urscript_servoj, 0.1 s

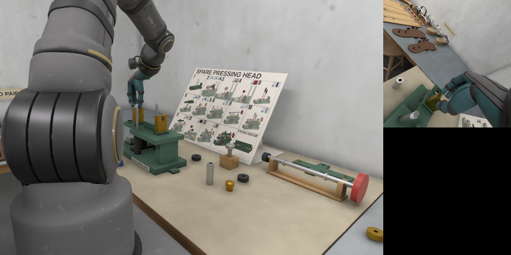R joints -57 26 -17 87 46 50 -73, 366 415 981, 1 0 -100, -1 100 0, 19, tips 13 24 105, 18 56 106, 3 56 106. Torso joints 510. Base. Camera -16 -294 1117, 63 73 -25, 76 -64 3
servoj([-0.9926, 0.4547, -0.2942, 1.5142, 0.8056, 0.8716, -1.2688])
rq_move(194)
set_thumb([0.013, 0.024, 0.105])
set_index([0.018, 0.056, 0.106])
set_middle([0.003, 0.056, 0.106])
set_torso([0.510])
set_base([0.000, 0.000, 0.0000])

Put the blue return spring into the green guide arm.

servoj([-1.0485, 0.2612, -0.3068, 1.6685, 0.7217, 0.8708, -1.1962])
rq_move(143)
set_thumb([0.013, 0.015, 0.104])
set_index([0.018, 0.064, 0.105])
set_middle([0.003, 0.063, 0.106])
